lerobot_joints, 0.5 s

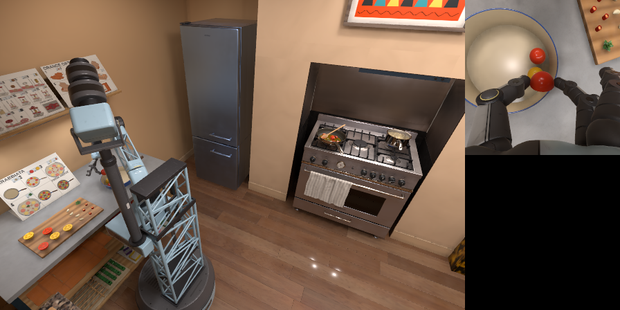R joints 24 53 14 73 0 82 -86, 743 -142 106, -40 29 -87, 32 93 17, 44, tips 0 -36 176, 30 110 167, 0 32 178, -30 111 168. Torso joints 489. Base. Camera -881 619 1288, 41 -71 -57, -87 -50 0
{"j1.pos": 23.9, "j2.pos": 53.3, "j3.pos": 14.4, "j4.pos": 73.0, "j5.pos": 0.0, "j6.pos": 81.9, "j7.pos": -86.1, "grip.pos": 29, "thumb_x.pos": 0.0, "thumb_y.pos": -35.6, "thumb_z.pos": 175.6, "index_x.pos": 30.3, "index_y.pos": 110.3, "index_z.pos": 167.4, "middle_x.pos": 0.0, "middle_y.pos": 31.9, "middle_z.pos": 178.1, "ring_x.pos": -30.3, "ring_y.pos": 110.7, "ring_z.pos": 167.6, "t1.pos": 489.3, "forward.pos": 0.0, "left.pos": 0.0, "turn_left.pos": 0.0}

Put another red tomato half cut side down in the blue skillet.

{"j1.pos": 26.1, "j2.pos": 56.7, "j3.pos": 13.9, "j4.pos": 67.2, "j5.pos": -2.5, "j6.pos": 85.5, "j7.pos": -91.4, "grip.pos": 20, "thumb_x.pos": 0.0, "thumb_y.pos": -32.7, "thumb_z.pos": 175.0, "index_x.pos": 30.3, "index_y.pos": 110.3, "index_z.pos": 167.3, "middle_x.pos": 0.0, "middle_y.pos": 27.7, "middle_z.pos": 177.3, "ring_x.pos": -30.3, "ring_y.pos": 110.7, "ring_z.pos": 167.6, "t1.pos": 489.4, "forward.pos": 0.0, "left.pos": 0.0, "turn_left.pos": 0.0}
